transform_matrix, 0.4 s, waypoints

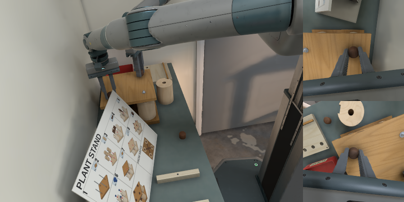R 571 -293 177, 0 0 -100, 35 94 0, 28. L 697 -126 177, 0 0 -100, 96 29 0, 29. Base. Camera 434 669 768, 8 -77 -63, -99 -1 -12
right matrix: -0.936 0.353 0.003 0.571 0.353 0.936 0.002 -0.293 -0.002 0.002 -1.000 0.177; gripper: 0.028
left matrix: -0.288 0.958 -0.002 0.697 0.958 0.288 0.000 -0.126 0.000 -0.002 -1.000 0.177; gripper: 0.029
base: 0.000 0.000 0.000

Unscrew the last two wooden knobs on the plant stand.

right matrix: -0.974 0.227 0.002 0.571 0.227 0.974 0.003 -0.292 -0.001 0.004 -1.000 0.177; gripper: 0.000
left matrix: -0.414 0.910 -0.004 0.697 0.910 0.414 0.001 -0.126 0.002 -0.003 -1.000 0.177; gripper: 0.000
